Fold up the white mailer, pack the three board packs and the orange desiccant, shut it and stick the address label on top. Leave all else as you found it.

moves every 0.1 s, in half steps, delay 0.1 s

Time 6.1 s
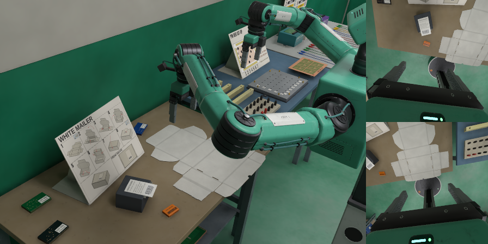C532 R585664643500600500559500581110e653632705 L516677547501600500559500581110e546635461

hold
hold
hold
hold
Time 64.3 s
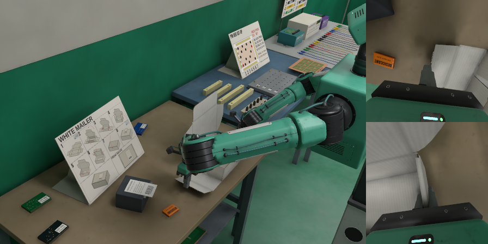C532 R581785665462589525556501583008e676709701 L530780578499600499555502583000e530679498

L500494496
L473532455502500498500
L470566450507500495500e512518469
L485580474513500491500e509526489
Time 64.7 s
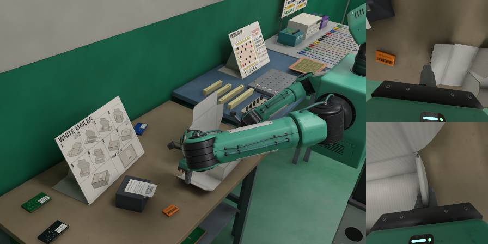C532 R581785665462589525556501583008e676709701 L529778577499600499555501583000e530678496

L504554504520500488500e509526491
L515512524524500485500
L521472531528500483500
L522454533530500481500
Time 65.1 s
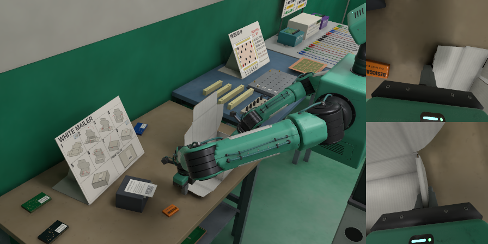C532 R581785665462589525556501583008e676709701 L529789576509599512555485582000e532683492

L531452544531500479500
L534462550528502481500
L533484546524502485500
L528506540518500488500
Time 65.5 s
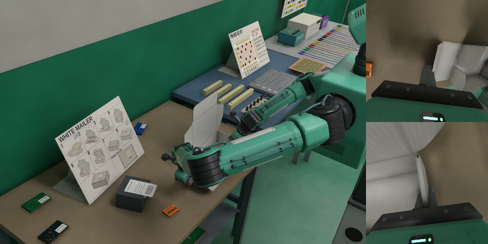C532 R581785665462589525556501583008e676709701 L533780583522592533551460576000e534683486

L521540529
L519558524500502500500e497530540
L525544525
L529524530
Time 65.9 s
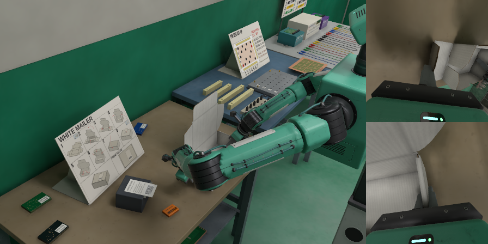C532 R581785665462589525556501583008e676709701 L535781588525588541549452573000e535686487

L534504534
L524472535496500502500
L523450527496500504500
L523452525496500504510
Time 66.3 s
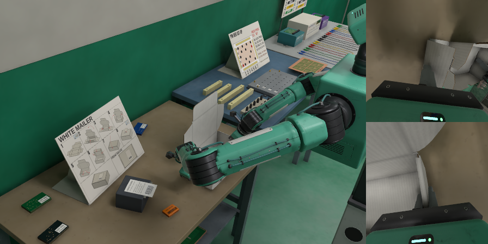C532 R581785665462589525556501583008e676709701 L540780594525589539549454574000e533686492

L523460527498500500500
L523468531502500498534
L526480535504502496500e493496525
L531488542502502498529
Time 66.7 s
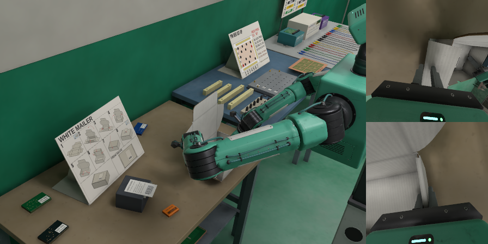C532 R581785665462589525556501583008e676709701 L544772599524589538549455575031e532683494

L531498544494500503500
L529506542487500509500
L521508529489500507500
hold
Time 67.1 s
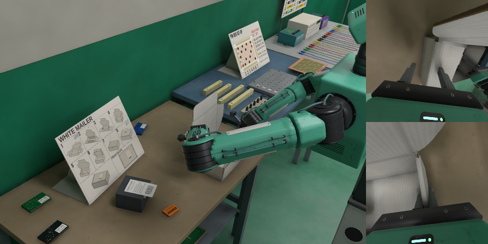C532 R581785665462589525556501583008e676709701 L550771608523591535550458576060e530683504

L502502502498500502500
hold
L502502500
hold
